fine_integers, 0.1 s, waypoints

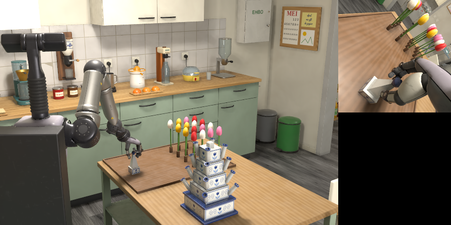R 411 -313 95, 0 0 -100, 49 -87 -1, 28, tips 13 18 105, 20 58 106, 5 58 106, -8 34 55. Base. Camera -1342 -463 833, 96 -1 -28, -2 -100 -1
41081,-31273,9525,-30335,-7982,60,2763,1272,1774,10460,1954,5838,10578,517,5756,10572,-843,3398,5512,0,0,0

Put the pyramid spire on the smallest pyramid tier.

41122,-31210,8558,-30345,-7987,26,2221,1257,2060,10458,1954,5396,10576,527,5361,10572,-845,3372,5445,18,-1,12
